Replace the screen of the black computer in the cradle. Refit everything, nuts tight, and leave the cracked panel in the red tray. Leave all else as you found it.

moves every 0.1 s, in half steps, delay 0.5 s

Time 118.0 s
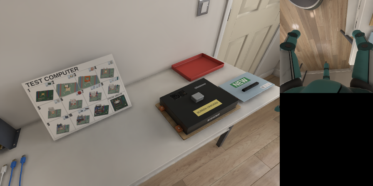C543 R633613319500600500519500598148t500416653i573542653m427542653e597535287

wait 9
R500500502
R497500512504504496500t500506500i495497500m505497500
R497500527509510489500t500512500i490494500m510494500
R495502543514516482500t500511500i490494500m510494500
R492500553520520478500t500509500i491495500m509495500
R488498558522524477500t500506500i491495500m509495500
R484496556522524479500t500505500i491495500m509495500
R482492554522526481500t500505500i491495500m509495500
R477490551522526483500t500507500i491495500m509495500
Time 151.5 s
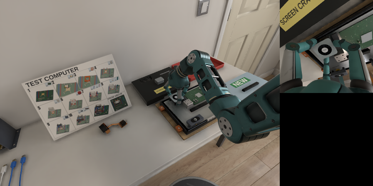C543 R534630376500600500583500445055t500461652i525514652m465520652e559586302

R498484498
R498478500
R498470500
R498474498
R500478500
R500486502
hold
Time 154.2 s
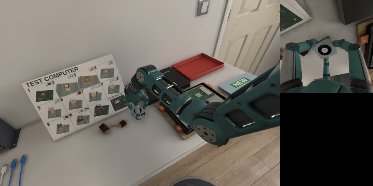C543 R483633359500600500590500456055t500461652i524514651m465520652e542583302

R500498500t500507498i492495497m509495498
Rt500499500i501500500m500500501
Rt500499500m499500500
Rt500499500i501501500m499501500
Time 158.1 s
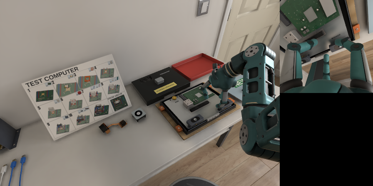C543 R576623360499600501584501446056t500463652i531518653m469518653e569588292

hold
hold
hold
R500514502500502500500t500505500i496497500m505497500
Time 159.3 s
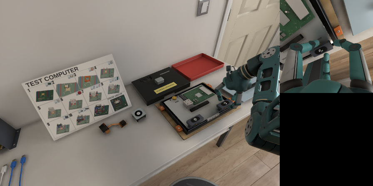C543 R590628360500600500583500444046t500468652i527516653m473515653e573587295

Rt500504498i494496497m508496496
Rt500514494i481489490m521488489
Rt500518491i476486485m526485485
hold
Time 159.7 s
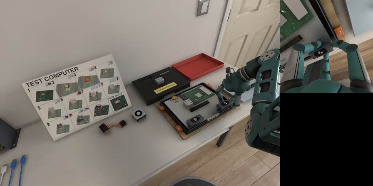C543 R590630360500600500583500444033t500475652i521512653m478512653e572587294

Rm524486486
Rt500518491i476487486m526485485
hold
Rt500521489i474485483m528484482
Rt500523488i471483480m531482479
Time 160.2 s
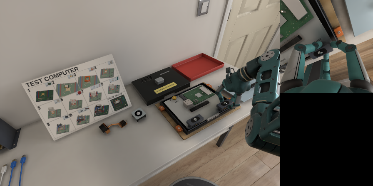C543 R590630360500600500583500444028t500478652i518511652m480511652e572587294

Rt500524487i470483479m532481478
R498490500
R498484500
R498478500
R500480500t500519491i477487486m526485484
R500478500t500517492i479488488m524486486
R500478500
R500484500m524486486
hold
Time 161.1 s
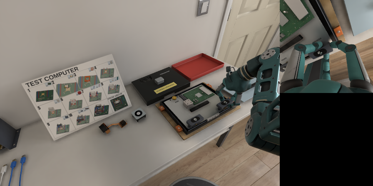C543 R590629360500600500583500444027t500478651i518510651m481511652e573587295

hold
hold
R494478499
R482460496500498502500
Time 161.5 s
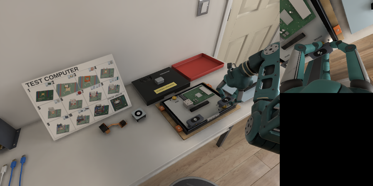C543 R590624360500600500583500444027t500478652i518510652m480511652e573587296

R448464486500492502500
R411482476498486500500
R391496472498486500500
R389500472500486502500t500518491i477488486m525485485
R389500472500484502500t500521489i474486483m528483482
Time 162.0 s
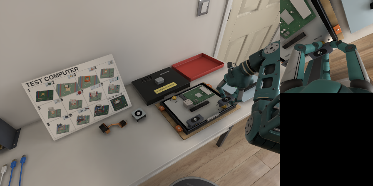C543 R589622360500600500583500444027t500478652i518510652m480511652e573587296

R391500472500484502500t500523487i472484481m530481479
R391502472500486502500t500524487i470484480m532481478
R391502472500486502500m532481478
R389502474502484502500m532480478
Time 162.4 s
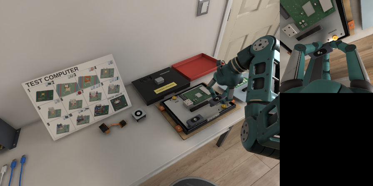C543 R576617357500600500587500450027t500478652i518510652m480511652e568588292

R389502472502484502500
R389500472500486502500i471484480m532480478
R389500474500486502500i471484480m532480478
R391500474500484502500i471484480m532480478
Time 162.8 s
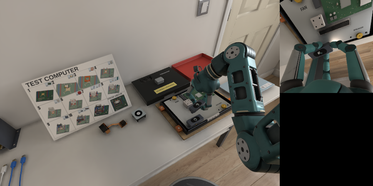C543 R550617350500600500592500461026t500478651i518510652m481511652e563589285

R391502474500484502500i470484480m532480478
R389502474500484502500i471484480m532480478
R391504474499486504500i471484480m531480478
R403522477499488504500i471484480m531480478
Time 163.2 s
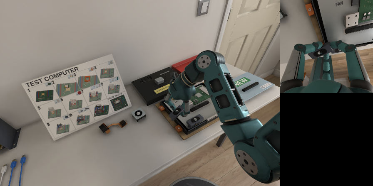C543 R530618345500600500595500470026t500478651i518510652m481511652e562589283

R422544481500490502500i471484480m531480478
R455570490i471484480m531480478
R484582499i471484480m531480478
R502568500i471484480m531480478
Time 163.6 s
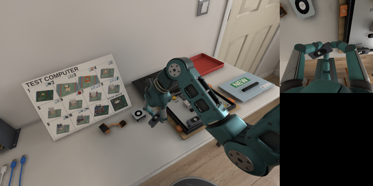C543 R504618339500600500598500482026t500478651i518510651m481511652e556588287

R504542501i471484480m531480478
Ri470484480m531480478
R502506500t500519491i476488486m525483484
R502502500500498500500t500518491i477488487m524484485
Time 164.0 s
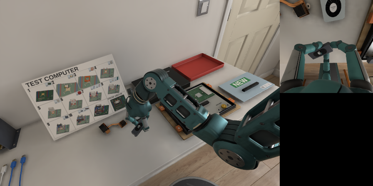C543 R487626334500600499599500489026t500478651i518510651m481511652e551588289

Ri477488487m524484485
Rt499521489i474487484m527482482
Rt500514494i482491491m519487490
Rt500505498i494497497m507495497
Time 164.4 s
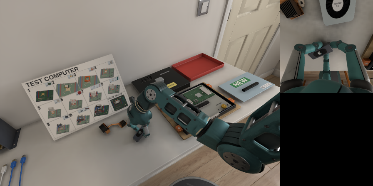C543 R487636335499600499599501489026t500478651i518510651m481511652e553588288

R500500500t500499500i501500500m499500500
Rt500499500
Rt500499500i501501500m499501500
Rt500498500i501501500m499501500
Rt500494500i506503500m495503500
Rt500487500i511506500m489506499
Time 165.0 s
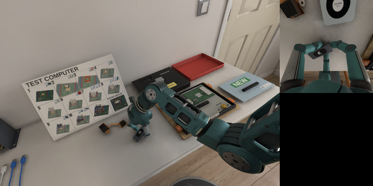C543 R488636334499600499600501490029t500477652i519511652m480512653e553588288

R500498500t500490500m491505499
R500482500t500495500m495503500
R502458500
R506432501500502500500
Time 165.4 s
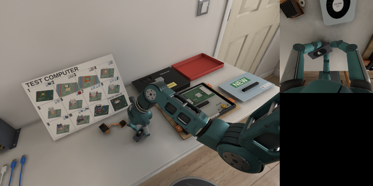C543 R487636335499600499600501490033t500474652i520512652m478513653e553588288

R516416501500504500500
R548438506500510500500
R584474510500518498500
R605500509500524498500
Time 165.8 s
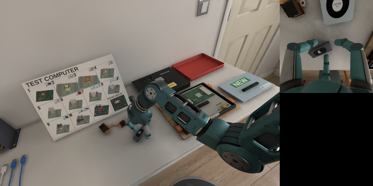C543 R488634334499600499600501490055t500464652i530517652m469518652e553588288

R608506509500524498500
R607508509500524498500
R604508511500524498500
R606508511500524498500
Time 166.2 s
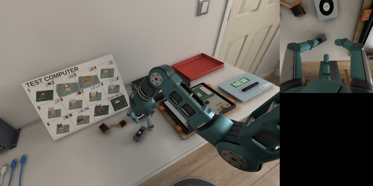C543 R494620335498600500599501485055t500464652i531518652m469518652e553588289

R606508511500524498500
R606508511500524498500
R602508510501522496500
R584506508501518496500
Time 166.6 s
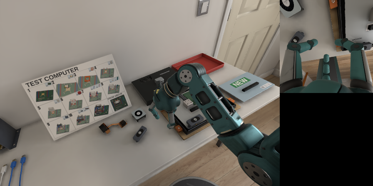C543 R517621337499600500595501468055t500464652i531518652m469518652e562589279

R562506507500514498500
R534504505
hold
hold
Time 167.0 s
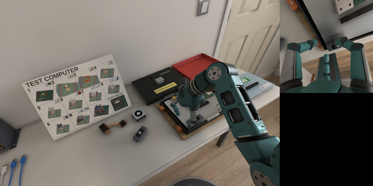C543 R539623340499600500588501452055t500464652i531518652m469518652e564589271

hold
hold
R502512502t500504500i497498500m504498500
R502526502
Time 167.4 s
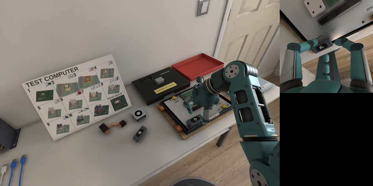C543 R550624341499600501583501445055t500464652i531518652m469518652e563589269

R502532500498500498500t500504500i497498500m504497500
R500528498t500504500i497498500m504497500
R500518498t500504500i497498500m504498500
Rt500504500i497498500m504497500
Rt500504500i497498500m504497500
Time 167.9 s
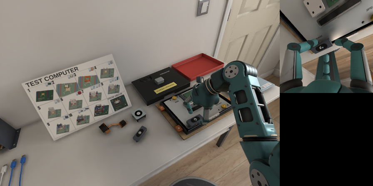C543 R550624341500600501583500445054t500465652i530518652m469518652e563589269

Rt500504500i497498500m504497500
Rt500504500i497498500m504497500
Rt500504500i497498500m504497500
Rt500499501i497498501m501500500
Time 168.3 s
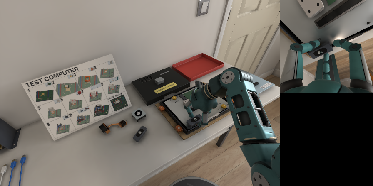C543 R551630341501600500583499445043t500471652i526515652m475515652e563588267

Rt500498500i497498500
Ri496498500
Rt500502499i498499499m503498499
Rt500511496i489494495m513493494
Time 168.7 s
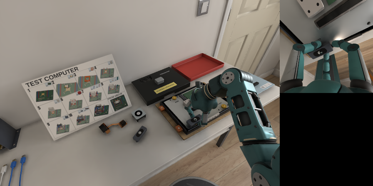C543 R551630341501600500583499445034t500475652i523513652m479512653e563588267

Rt500515495i484491492m518490491
Rt500516494i482489490m520489489
Rt500517493i479488488m522487487
Rt500518491i478487486m524486485
Rt500519491i477487486m525486485
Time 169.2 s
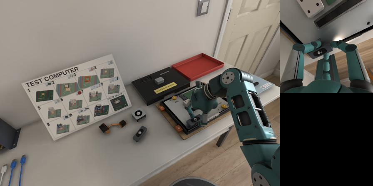C543 R551630341501600500583499445032t500474652i520511653m479512653e563588267

R498498500t500523488i473485482m529484481
R498490500t500525487i471483479m531482478
R498484500i470483479m532482478
R498478500
R498480500
R500478500
R500478500i472484481
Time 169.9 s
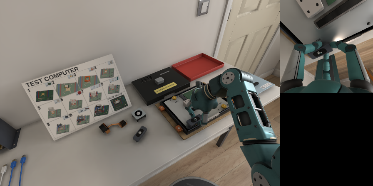C543 R551630341501600500583499445026t500477652i517510651m481511652e563588267

R502484500
R500494500
hold
hold
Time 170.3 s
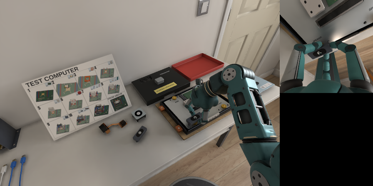C543 R550626341501600500583499445026t500477652i517510651m481511652e563589268

R481500492500496502500
R461498481500488502500
R437496468500480500500
R419496460500474500500
R409496456500472502500
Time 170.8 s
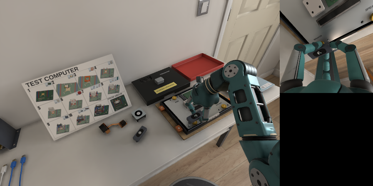C543 R550624341501600500583499445026t500477652i517510651m481511652e563589269

R407496455499470504500
R407496455499470504500
R407496455500470502500
R407496455500472502500
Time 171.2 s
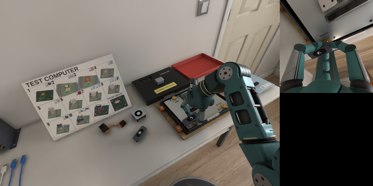C543 R543623337501600500587499452026t500477652i517510651m481511652e564588267

R407498455497472503500
R415514459497474503500
R428532466500476502500
R457556480500486502500
